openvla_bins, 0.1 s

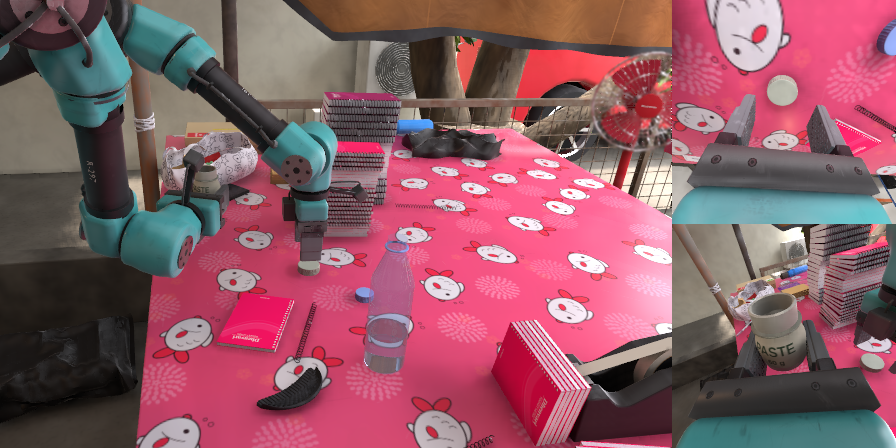R -222 -50 955, 16 -43 89, 99 11 -12, 45. L -53 39 1031, -6 90 44, 19 44 -88, 65. Camera 550, 5 -90 -44

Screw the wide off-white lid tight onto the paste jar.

128 128 128 128 128 128 94 128 128 128 128 128 128 176
